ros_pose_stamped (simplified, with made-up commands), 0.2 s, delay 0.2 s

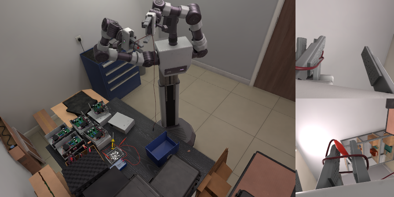R 452 -277 1615, 79 57 -22, -12 -20 -97, 21. L 432 -250 1688, 92 -40 0, 3 9 100, 75. Camera 1339 -362 2102, -73 7 -68, 18 98 -9
right_pose: {position: {x: 0.4523, y: -0.2766, z: 1.6152}, orientation: {x: -0.711, y: 0.322, z: -0.310, w: 0.543}}
right_gripper: {position: 0.0211}
left_pose: {position: {x: 0.4323, y: -0.2498, z: 1.6881}, orientation: {x: 0.571, y: 0.415, z: 0.360, w: 0.610}}
left_gripper: {position: 0.0747}

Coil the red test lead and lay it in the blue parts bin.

right_pose: {position: {x: 0.4687, y: -0.2749, z: 1.6683}, orientation: {x: -0.625, y: 0.294, z: -0.338, w: 0.639}}
right_gripper: {position: 0.0214}
left_pose: {position: {x: 0.4191, y: -0.2312, z: 1.6504}, orientation: {x: 0.354, y: 0.613, z: 0.072, w: 0.702}}
